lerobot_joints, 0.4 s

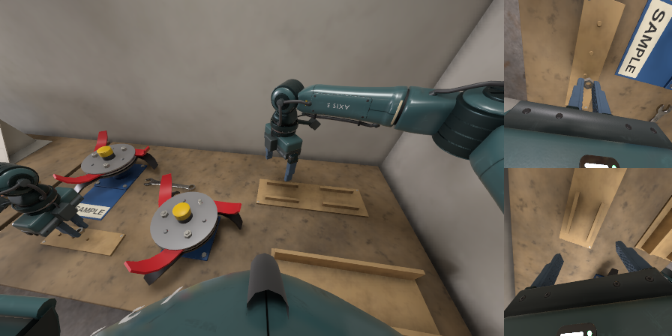R joints 98 18 -100 80 -81 83 -58, 511 -51 166, 0 0 -100, -87 -49 0, 98. L joints 105 96 -122 105 -97 74 -83, 325 512 59, 0 1 -100, 100 -5 0, 16. Torso joints 444. Base. Camera 112 5 526, 73 4 -68, 6 -100 0
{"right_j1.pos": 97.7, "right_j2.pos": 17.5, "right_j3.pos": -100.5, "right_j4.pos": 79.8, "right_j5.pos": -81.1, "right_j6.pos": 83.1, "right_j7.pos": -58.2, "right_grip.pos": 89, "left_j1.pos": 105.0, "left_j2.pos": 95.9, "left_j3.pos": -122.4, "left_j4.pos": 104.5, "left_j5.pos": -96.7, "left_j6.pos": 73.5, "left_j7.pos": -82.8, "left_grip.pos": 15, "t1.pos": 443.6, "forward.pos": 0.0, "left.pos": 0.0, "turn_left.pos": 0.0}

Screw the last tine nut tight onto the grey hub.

{"right_j1.pos": 97.7, "right_j2.pos": 17.5, "right_j3.pos": -100.4, "right_j4.pos": 79.8, "right_j5.pos": -81.1, "right_j6.pos": 83.1, "right_j7.pos": -58.2, "right_grip.pos": 89, "left_j1.pos": 106.7, "left_j2.pos": 88.8, "left_j3.pos": -114.6, "left_j4.pos": 117.1, "left_j5.pos": -93.5, "left_j6.pos": 83.1, "left_j7.pos": -26.4, "left_grip.pos": 8, "t1.pos": 443.6, "forward.pos": 0.0, "left.pos": 0.0, "turn_left.pos": 0.0}
